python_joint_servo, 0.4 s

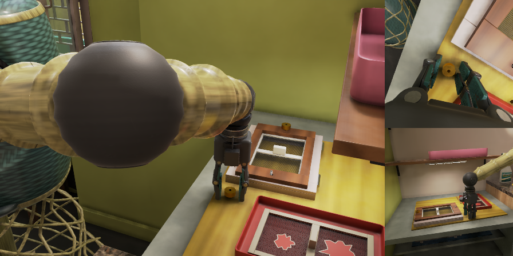R joints 116 47 56 124 97 69 -8, 601 -173 30, 1 0 -100, 98 -20 0, 42. Torso joints 535. Camera 456 -902 564, 7 89 -45, 100 -7 0
arm.servo_j([2.031, 0.828, 0.976, 2.171, 1.692, 1.199, -0.146])
arm.gripper.move(0.042)
torso.move(0.535)

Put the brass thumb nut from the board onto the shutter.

arm.servo_j([2.032, 0.830, 0.975, 2.172, 1.692, 1.198, -0.145])
arm.gripper.move(0.013)
